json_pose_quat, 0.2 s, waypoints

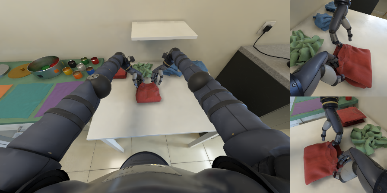R 625 -122 55, -62 11 -77, 55 76 -34, 31, tips 15 24 124, 21 70 125, 4 70 125, -12 71 122, -28 72 109. L 612 5 47, -64 -11 -76, -55 76 35, 31, tips 15 -24 124, 21 -69 125, 4 -70 125, -13 -70 122, -28 -72 109. Base. Camera 124 -5 562, 60 -4 -80, -7 -100 0
{"right": {"position": [0.625, -0.122, 0.055], "rotation": [0.330, -0.341, -0.878, 0.068], "gripper": 0.031, "thumb": [0.015, 0.024, 0.124], "index": [0.021, 0.070, 0.125], "middle": [0.004, 0.070, 0.125], "ring": [-0.012, 0.071, 0.122], "little": [-0.028, 0.072, 0.109]}, "left": {"position": [0.612, 0.005, 0.047], "rotation": [0.337, 0.341, -0.875, -0.068], "gripper": 0.031, "thumb": [0.015, -0.024, 0.124], "index": [0.021, -0.069, 0.125], "middle": [0.004, -0.070, 0.125], "ring": [-0.013, -0.070, 0.122], "little": [-0.028, -0.072, 0.109]}, "base": [0.000, 0.000, 0.000]}

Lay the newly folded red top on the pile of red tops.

{"right": {"position": [0.629, -0.126, 0.058], "rotation": [0.314, -0.342, -0.883, 0.063]}, "left": {"position": [0.618, 0.009, 0.050], "rotation": [0.322, 0.343, -0.880, -0.066], "index": [0.021, -0.070, 0.125]}}
